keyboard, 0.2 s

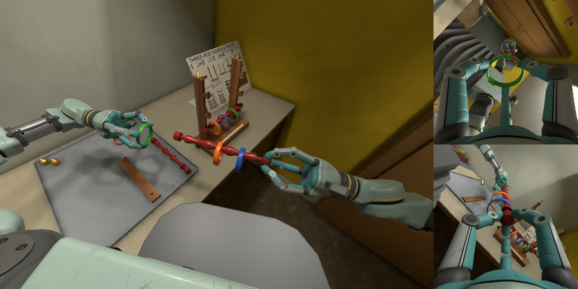R 126 316 221, -94 -4 35, 35 -26 90, 19, tips 0 -15 146, 16 10 146, -16 10 145. L -228 335 343, 95 11 -28, 30 -25 92, 63, tips 0 39 147, 35 -20 146, -34 -20 146. Base. Head 12 48. Camera 552, 0 75 67, 100 0 0

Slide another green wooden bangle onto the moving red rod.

R> x15 L> d32 r10 s5 k3 q2 l4 x15
